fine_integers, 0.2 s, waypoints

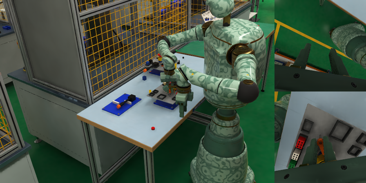R 358 -49 124, 0 0 -100, 99 -10 0, 15. L 369 330 211, 0 0 -100, -48 -88 0, 43. Base. Camera 661 1474 990, -6 -87 -49, -99 10 -7
35795,-4856,12413,-23341,-21012,-18,1467,36871,32996,21061,-30451,7705,-20,4308,0,0,0

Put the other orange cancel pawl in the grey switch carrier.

35848,-4842,11573,-23686,-20513,76,0,36872,32992,21052,-30450,7707,-18,4308,0,-7,1
